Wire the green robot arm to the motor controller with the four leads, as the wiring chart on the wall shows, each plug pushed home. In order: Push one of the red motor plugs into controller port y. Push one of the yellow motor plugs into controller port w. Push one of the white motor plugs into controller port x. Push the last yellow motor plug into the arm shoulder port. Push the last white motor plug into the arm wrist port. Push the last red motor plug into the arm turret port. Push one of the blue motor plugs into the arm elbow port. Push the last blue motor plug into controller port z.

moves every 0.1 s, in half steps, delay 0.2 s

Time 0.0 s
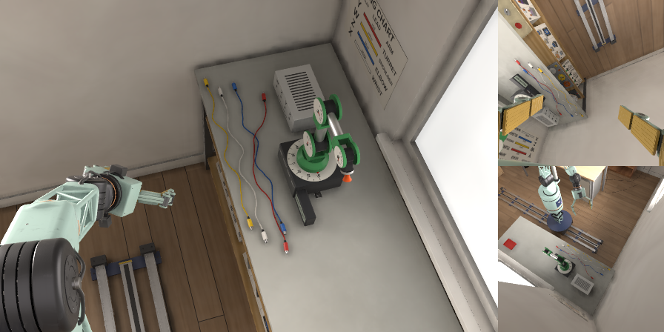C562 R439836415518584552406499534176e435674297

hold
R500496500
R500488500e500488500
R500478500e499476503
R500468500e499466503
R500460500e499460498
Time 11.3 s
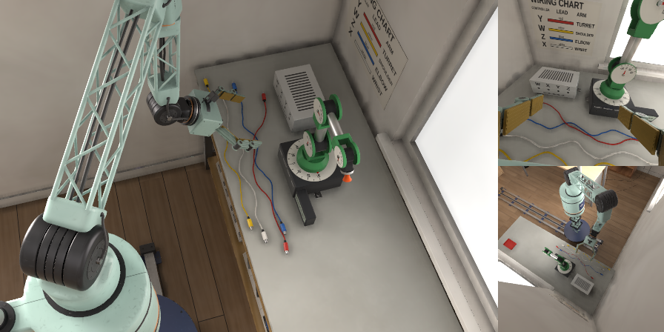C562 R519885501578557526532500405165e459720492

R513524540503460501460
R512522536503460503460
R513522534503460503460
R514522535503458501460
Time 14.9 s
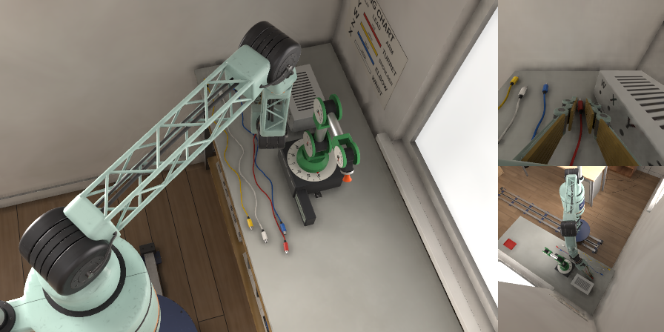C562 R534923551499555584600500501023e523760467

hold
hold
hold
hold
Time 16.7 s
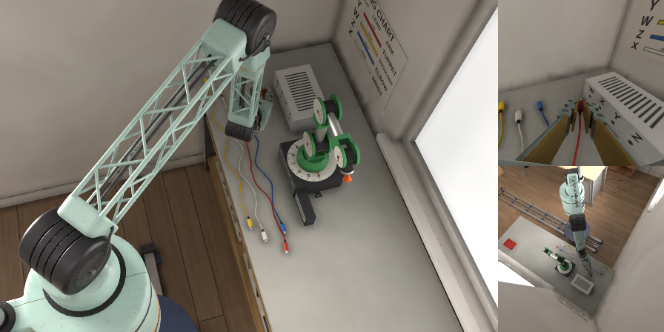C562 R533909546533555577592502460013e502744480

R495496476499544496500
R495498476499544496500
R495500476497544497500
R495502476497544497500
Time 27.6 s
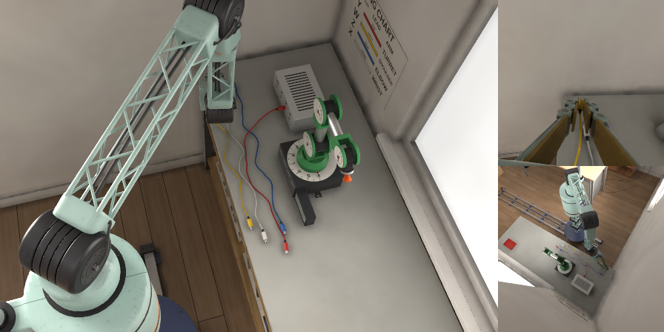C562 R489908563501556583600501498013e486743489

R533498491499542496500
R535500491499542496500
R536500493499542496500
R536500493499544496500
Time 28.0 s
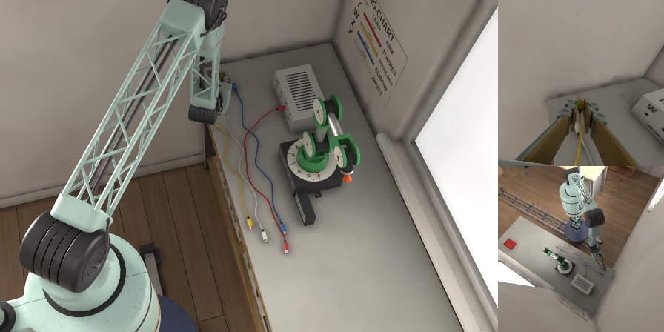C562 R495907562521556580596502474013e476742494

R533500491499544496500
R533500491499544496500
R534500493499544496500
R534500493499542496500
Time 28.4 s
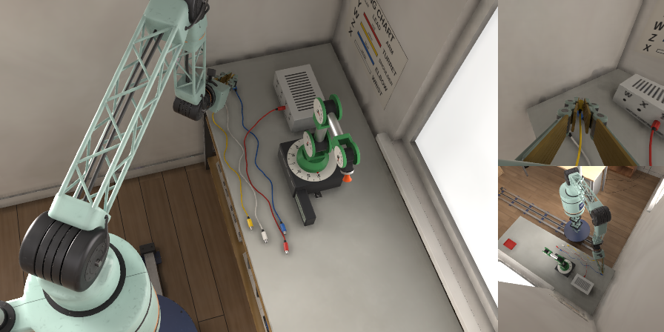C562 R503907560543556571585502447013e465742498

R536500493497542497500
R536500493497542497500
R536500493499544498500
R534502493499542498500
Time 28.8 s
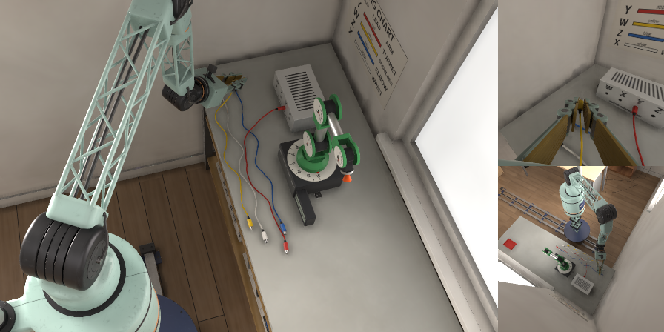C562 R512907558564556553564501423013e455742501

R534504493497540499500
R538508494497538499500
R538516494499532498500
R533530498499522498500
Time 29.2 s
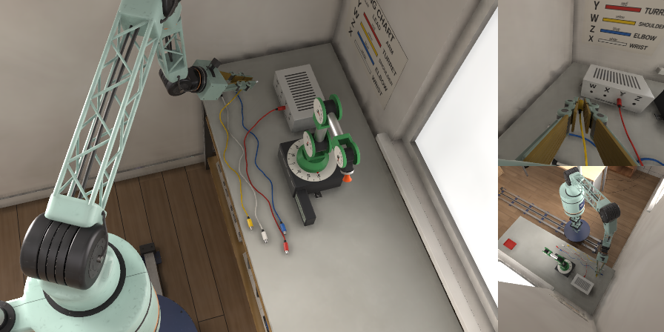C562 R519908556575556535542501409013e450746503

R527538504499512498500
R524528508
R522512507502500499500
R514502503
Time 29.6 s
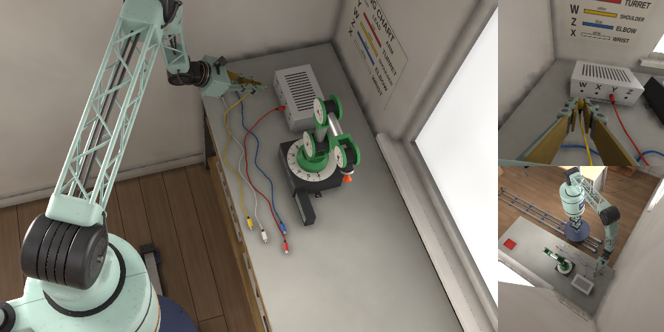C562 R527914557580556523528499404013e452755504

R507500502
R503500501
hold
hold
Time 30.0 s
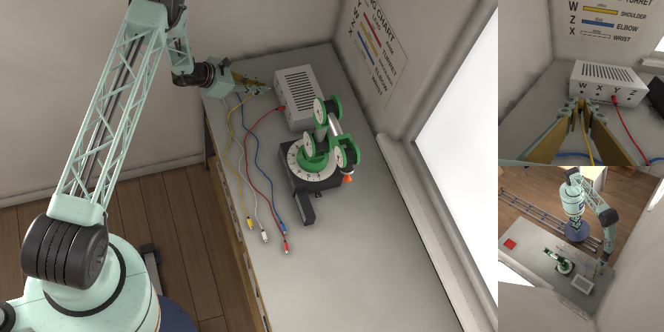C562 R529915557580556523528500404013e453755504

hold
R510498503
R518498508
R521500509
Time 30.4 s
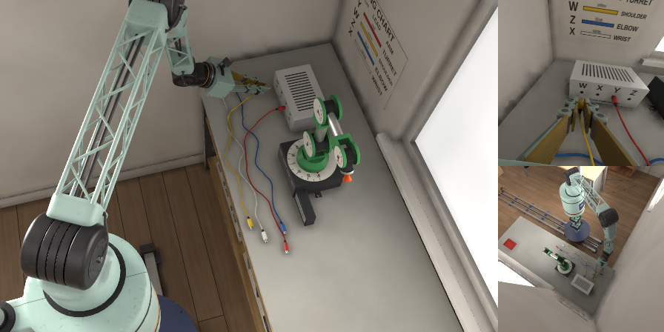C562 R529915557580556523528500404013e454755504

R517500506
R515500505
R514500503
R512500504
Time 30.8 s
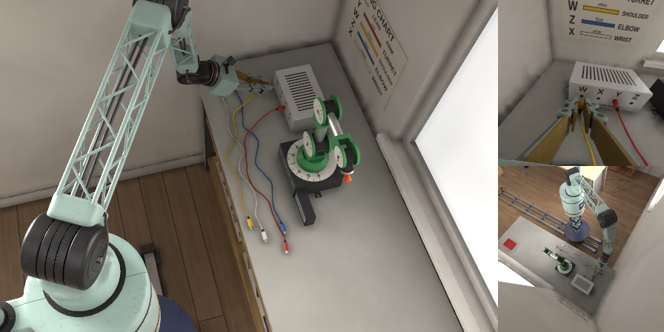C562 R534915559580556523528500404013e457756503

R512498504
R515498505
R517500504
R517500506
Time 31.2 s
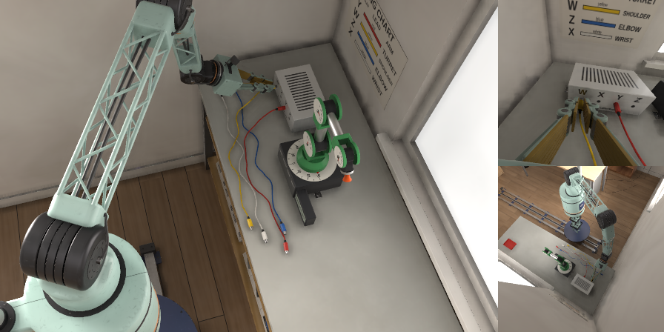C562 R536915559580556523528500404013e459756503

R517500506
R515500505
hold
R505500502
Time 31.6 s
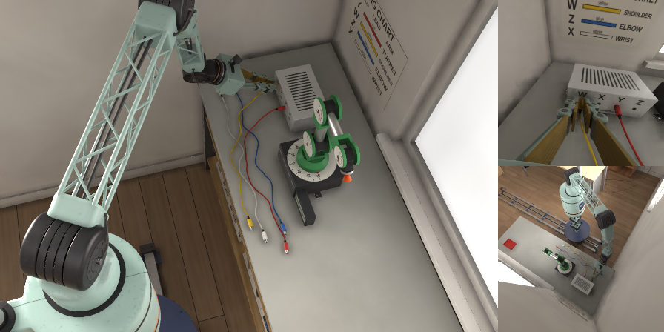C562 R538915560579557523528500404013e460756502

R501500502
R498500501
R498500501501500497500
hold
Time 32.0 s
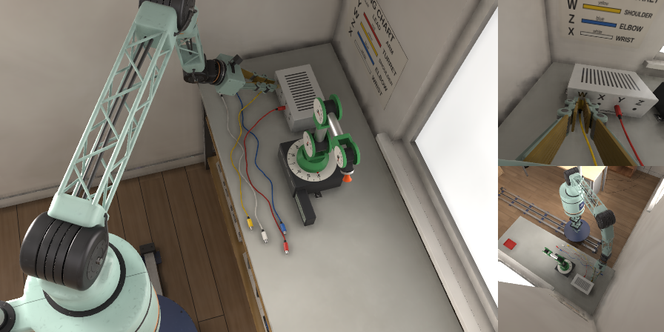C562 R538915560579556523528500404013e460756502

hold
hold
R500500500500500500514
R500500500500500500510
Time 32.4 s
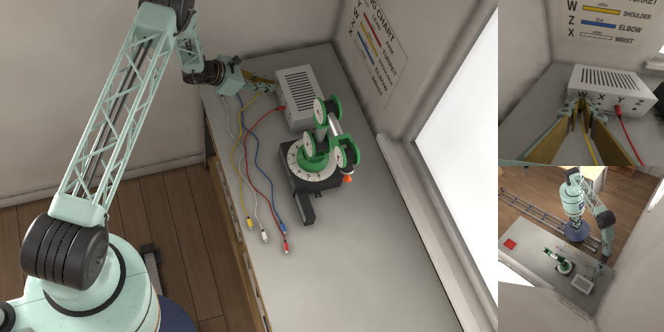C562 R538915560580555523528500404013e459757502

hold
hold
hold
hold
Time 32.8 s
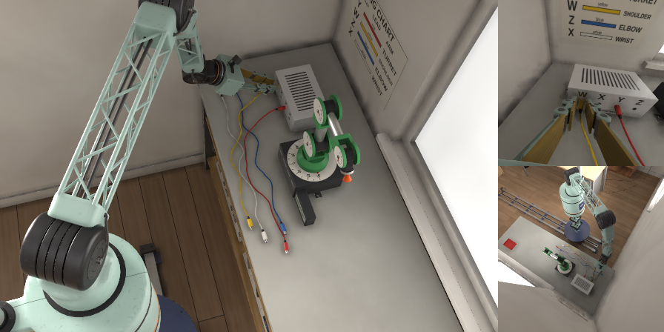C562 R538915560580555523528500404023e459757502

R485484495500498500500
R470468490500494500500
R463464487500482500500
R463476487500472500500
R465484488500466500500
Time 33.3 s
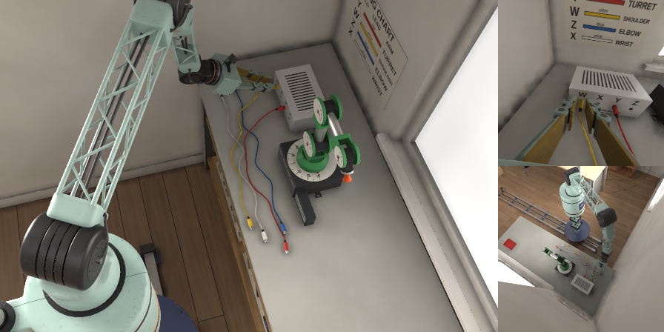C562 R532909558578555529535500406023e457749502

R467490487500462500500
R472496489500462500500
R472498489501462502500
R470500490499460503500
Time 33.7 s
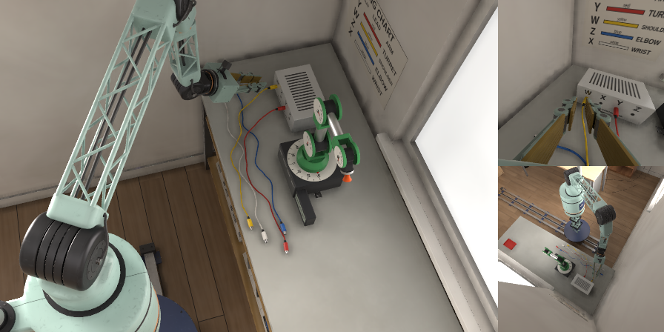C562 R525906555568555548558499419023e462743499

R470502490499458503500
R470504490501460502500
R470504490503458501500
R470502490501458504500
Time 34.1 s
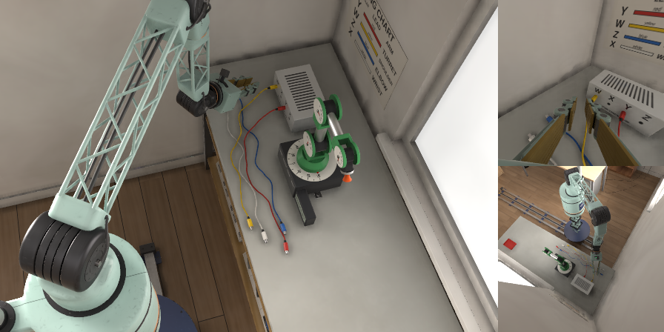C562 R518906553552556565579499438023e472741495

R472502489501458504500
R470502490501456504500
R473504491501456504500
R473504491501456504500
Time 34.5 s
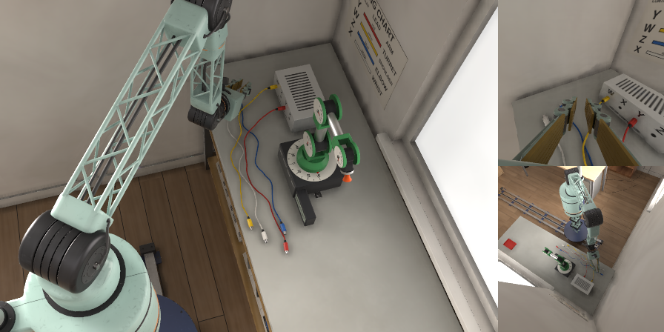C562 R511907551531556577593498463023e486741489

R470504490501456504500
R473504491501456504500
R474504493501456504500
R472506494501456504500
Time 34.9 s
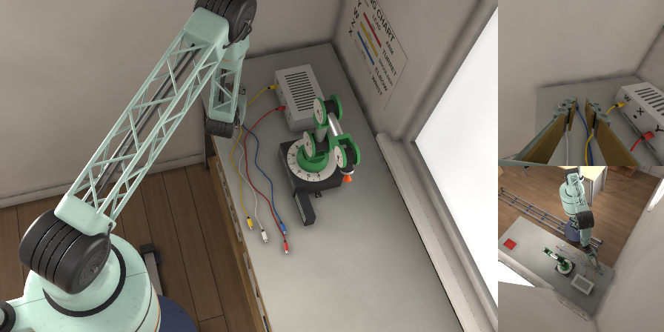C562 R504907549508556582600498492023e499742481

R469512493500458504500
R473518496500464504500
R476526499501472502500
R482528503501482502500
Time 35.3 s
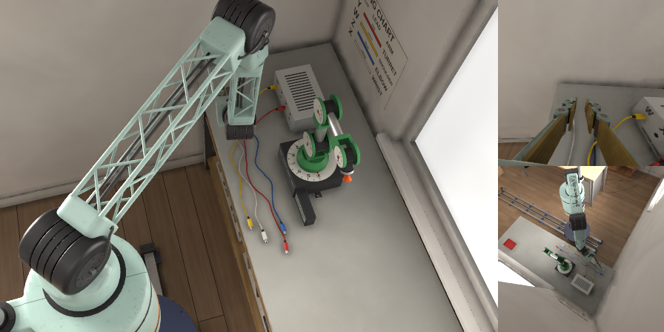C562 R498910548485556581598499519023e508744476

R491524505
R497516503
R501508502500498500500
hold
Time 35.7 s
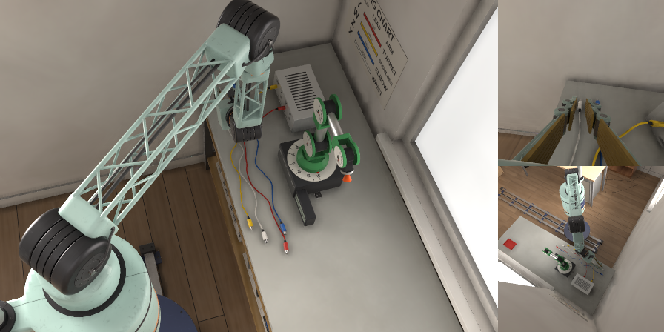C562 R495915549478556580596500526023e510750476

hold
hold
R496508512
R493516522
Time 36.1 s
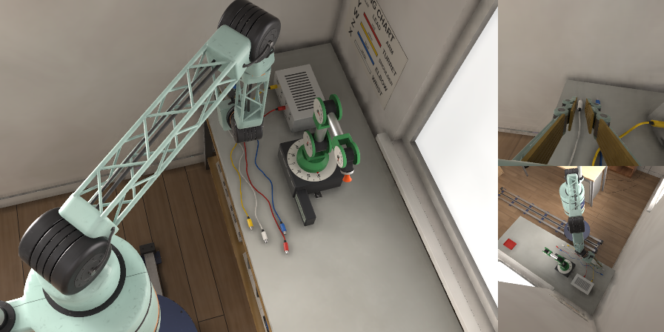C562 R495915549478556580596500527023e510750476

R492522524
R495520521
R497522514
R499520509
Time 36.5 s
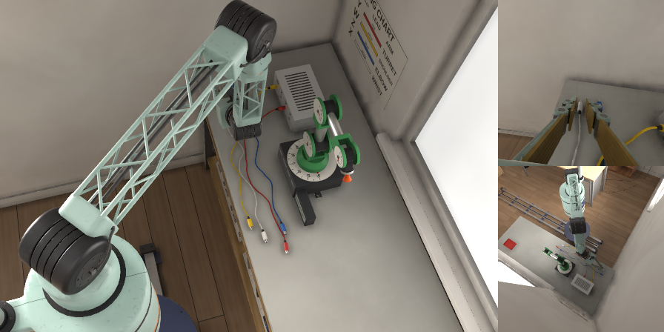C562 R494919554477556580596500528023e508754479

R500514506
R500510504
hold
hold
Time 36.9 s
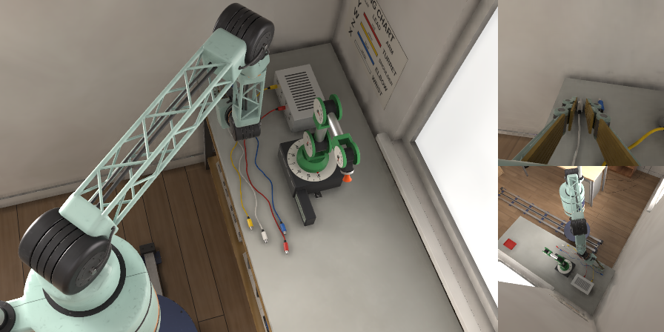C562 R494922556477556580596500527023e507758480

hold
R498500501500500500477
hold
hold
hold
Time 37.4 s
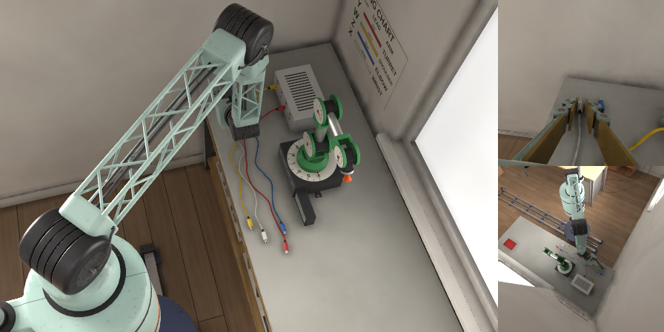C562 R494923556477556580596500527022e507758480

hold
hold
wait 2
R506480498500502500500
R513460495500506500500
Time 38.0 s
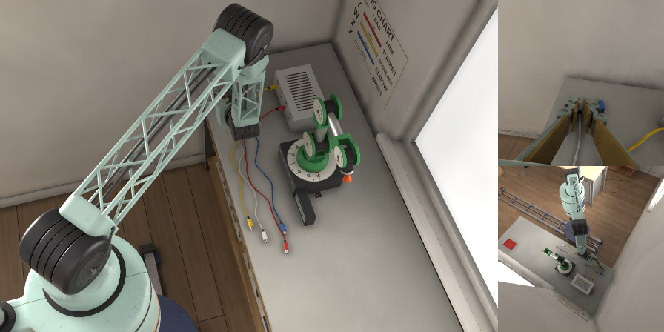C562 R494923556477556580596500527013e507758480

R514450492498514501500
R515454494498526501500
R517464493500534500500
R519472493501538497500
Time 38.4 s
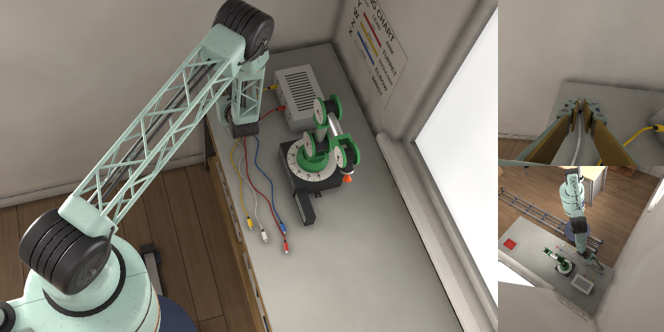C562 R496914554484556581598501519013e505748479

R522480491501538497500
R522486491499540498500
R526490490499540498500
R526496490499542496500
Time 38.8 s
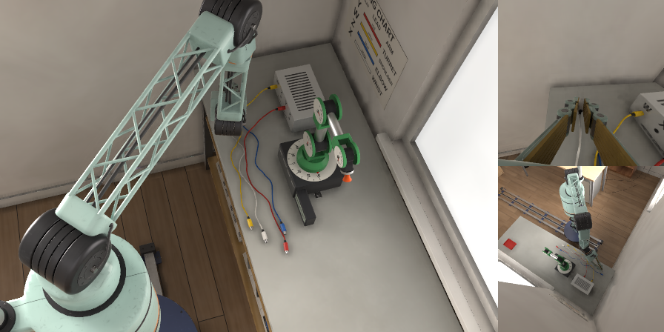C562 R501908552505556583600501493013e496743484

R528498489500542496500
R527500492499542496500
R527500492499542496500
R526500490499542496500
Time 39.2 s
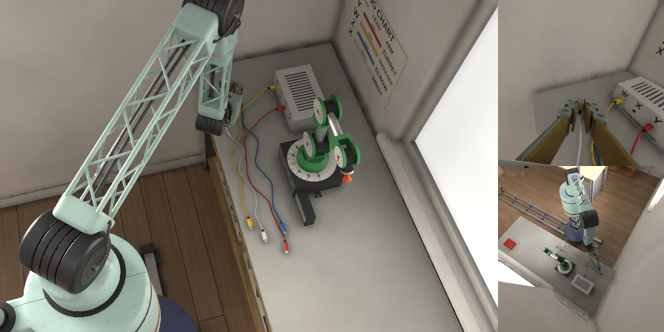C562 R508907550530556577593502463013e485742489

R526500490499544496500
R527502492499544496500
R527502492497542497500
R529500491497542497500
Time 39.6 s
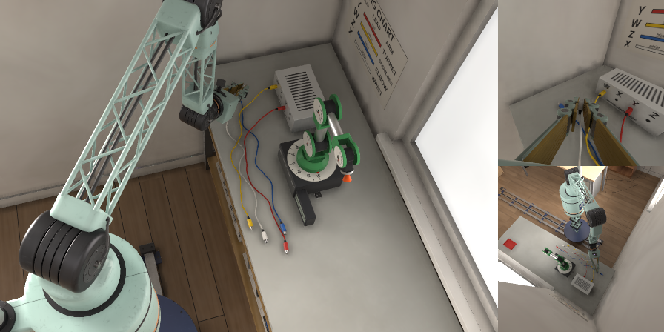C562 R513907548548556567581502441013e472742495

R529500491497542497500
R527500492499542496500
R527502492499542498500
R527504492497542499500
